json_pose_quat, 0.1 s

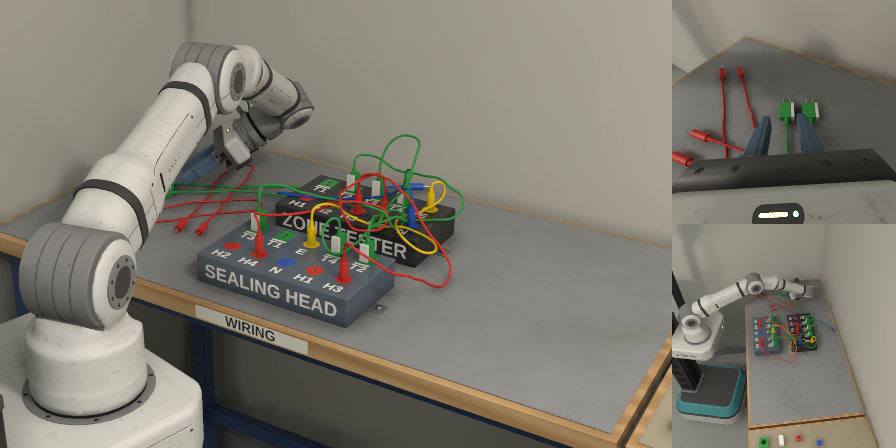R 558 430 46, -66 51 -55, 61 79 -1, 33. Base. Camera -534 -1001 805, 65 63 -43, 70 -71 2
{"arm": {"position": [0.558, 0.430, 0.046], "rotation": [0.448, -0.288, -0.833, -0.150], "gripper": 0.033}, "base": [0.000, 0.000, 0.000]}

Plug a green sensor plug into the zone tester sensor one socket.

{"arm": {"position": [0.546, 0.440, 0.039], "rotation": [0.442, -0.302, -0.830, -0.159]}}
